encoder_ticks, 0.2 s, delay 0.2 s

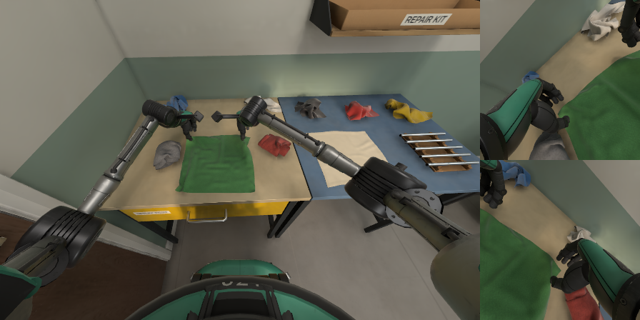R joints 60 17 -62 80 22 -69 50, 615 -7 846, 7 1 -100, 99 11 7, 37, tips 15 22 124, 21 74 125, 4 74 125, -13 73 122, -28 75 109. L joints 37 27 -27 90 23 -68 22, 616 199 842, 7 -1 -100, -100 6 -7, 36, tips 15 -23 124, 21 -73 125, 4 -75 126, -13 -73 122, -28 -75 109. Torso joints 254. Base. Head 0 46. Camera 129 0 1300, 61 0 -79, 0 -100 0
2728,2241,1338,2962,2304,1268,2617,37,15,22,124,21,74,125,4,74,125,-13,73,122,-28,75,109,2471,2356,1745,3078,2306,1270,2299,36,15,-23,124,21,-73,125,4,-75,126,-13,-73,122,-28,-75,109,254,0,0,2048,2048,2571

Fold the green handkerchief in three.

2740,2173,1322,2843,2275,1274,2681,20,16,32,122,21,69,125,4,71,125,-13,72,122,-28,73,109,2493,2318,1731,2995,2263,1282,2331,21,16,-29,123,21,-68,125,4,-70,125,-13,-71,122,-28,-74,109,255,0,0,2048,2048,2572
